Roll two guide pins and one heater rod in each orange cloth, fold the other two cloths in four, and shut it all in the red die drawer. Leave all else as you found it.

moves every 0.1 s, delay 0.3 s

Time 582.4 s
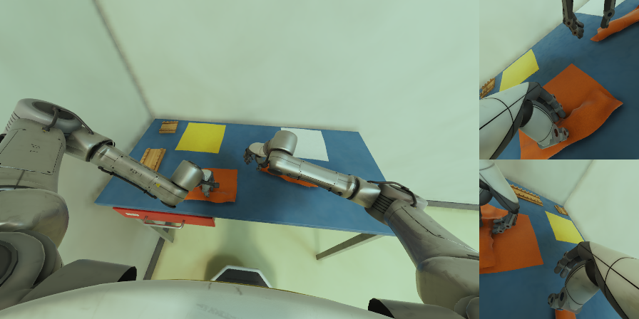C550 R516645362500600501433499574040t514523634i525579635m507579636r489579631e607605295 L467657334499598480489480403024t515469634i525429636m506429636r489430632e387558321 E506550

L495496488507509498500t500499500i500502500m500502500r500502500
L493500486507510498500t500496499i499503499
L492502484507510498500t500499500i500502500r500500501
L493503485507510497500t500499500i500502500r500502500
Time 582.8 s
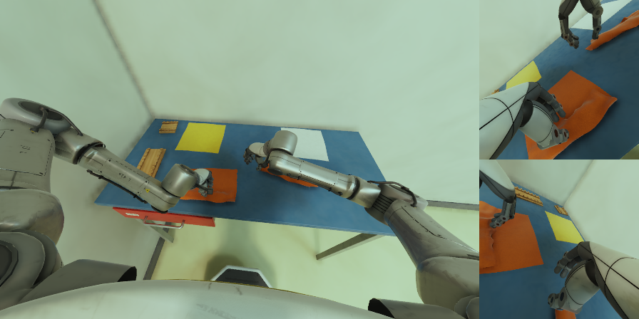C550 R516645362500600501433499574040t514523634i525579635m507579636r489579631e607605295 L465653332498599490479490403022t515468634i525430636m506431636r489430631e384558319 E506550

L495504488507510497500t501491498i499506499m500503499r500502500
L497505491505507498500t500501500i500501500m500501500r500501500
L499506495t500498499i500502499m500501499r500501500
L500507497t499503501i501498500m500500501e503503502
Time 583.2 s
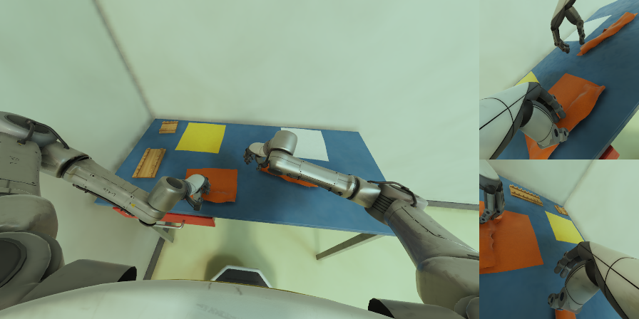C550 R516645362500600501433499574040t514523634i525579635m507579636r489579631e607605295 L462654327501600500464501407018t516467634i525433636m506432635r489431632e377561312 E506550

L501507498i500499500
L501505499
L501504499
Lm500500499
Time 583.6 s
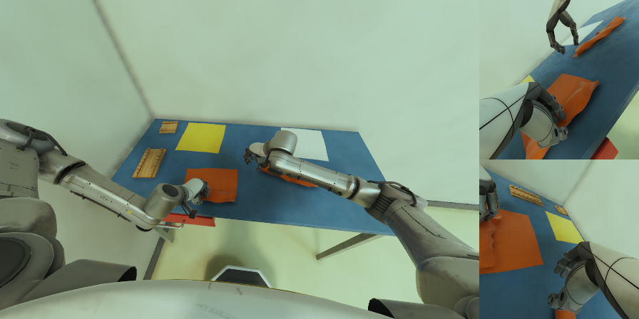C550 R516645362500600501433499574040t514523634i525579635m507579636r489579631e607605295 L462658325503600503460504408015t516465634i525435635m506433636r489433631e375564309 E506550

L501500500
L501500503
L501500505
L501499506
